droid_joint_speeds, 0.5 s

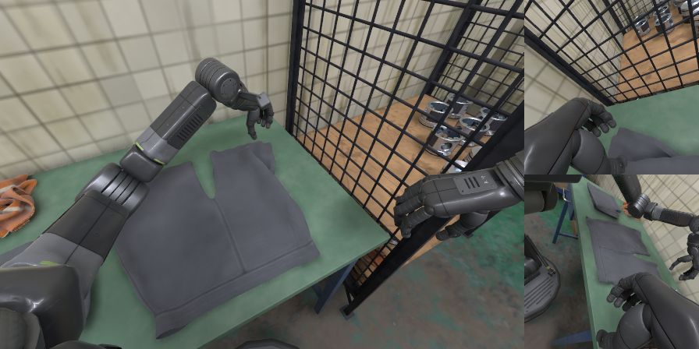R joints 58 50 -35 113 103 -94 -39, 383 -184 982, 0 0 -100, -9 100 0, 44, tips 15 18 124, 21 76 125, 4 76 125, -13 77 121, -27 79 109. L joints 63 32 -38 86 48 -78 13, 628 200 961, 8 -2 -100, -94 32 -8, 44, tips 15 -17 124, 21 -76 125, 4 -76 125, -13 -77 122, -28 -79 109. Torso joints 263. Base. Head 17 43. Camera 104 24 1353, 65 22 -73, 30 -96 -2

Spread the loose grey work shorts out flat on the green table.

[0.07, -0.12, -0.06, 0.07, 0.00, -0.02, 0.10, 0.55, 0.000, 0.000, 0.000, 0.000, 0.000, 0.000, 0.000, 0.000, 0.000, 0.000, 0.000, 0.000, 0.000, 0.000, 0.000, -0.02, -0.05, -0.03, -0.14, 0.02, 0.09, -0.13, 0.54, 0.000, 0.000, 0.000, 0.000, 0.000, 0.000, 0.000, 0.000, 0.000, 0.000, 0.000, 0.000, 0.000, 0.000, 0.000, 0.000, 0.000, 0.000, 0.000, 0.00, 0.00]
